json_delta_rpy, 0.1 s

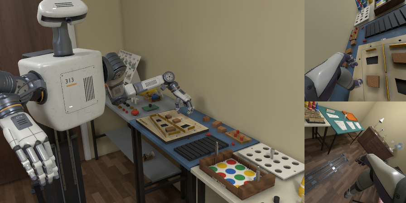R 445 -368 369, 0 0 -100, 100 0 0, 96, tips 15 -12 123, 21 106 124, 4 106 125, -13 107 122, -28 104 102. L 115 708 75, 1 0 -100, -98 -22 -1, 46, tips 15 -16 124, 24 -77 125, 6 -77 126, -10 -41 66, -21 -39 59. Base. Camera 1075 -665 751, -62 71 -34, 76 65 -5

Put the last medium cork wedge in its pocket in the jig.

{"left": {"position": {"x": 26.0, "y": 3.1, "z": 0.2}, "rotation": {"roll": -0.1, "pitch": 0.1, "yaw": 7.0}}}
